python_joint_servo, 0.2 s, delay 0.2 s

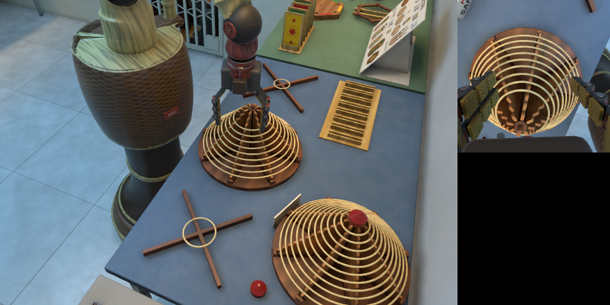R joints -4 7 34 107 1 32 53, 494 36 198, 0 1 -100, -76 -65 -1, 105. Torso joints 290. Base. Camera 987 -455 825, -50 46 -73, 67 74 0
arm.servo_j([-0.071, 0.116, 0.602, 1.860, 0.017, 0.559, 0.917])
arm.gripper.move(0.105)
torso.move(0.290)
base.move(0.000, 0.000, 0.000)

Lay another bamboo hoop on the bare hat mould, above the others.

arm.servo_j([0.121, 0.206, 0.573, 1.748, -0.006, 0.614, 0.870])
